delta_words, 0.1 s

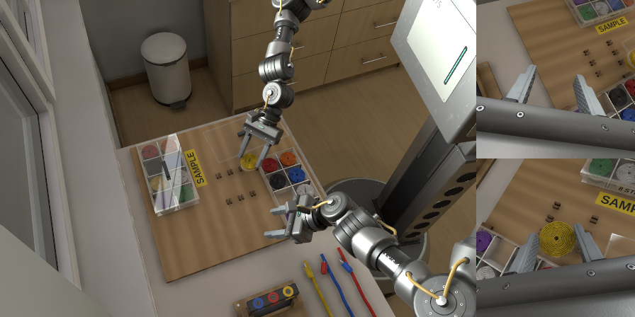R 35 1010 667, -39 70 -59, -84 0 55, 53. L 89 955 429, -68 71 19, 27 0 96, 56. Base. Camera 1852, 0 83 55, 100 0 0

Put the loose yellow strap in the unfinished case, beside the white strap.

R right 45 down 2 near 35 ccw 3 close 10 L right 0 B500500500
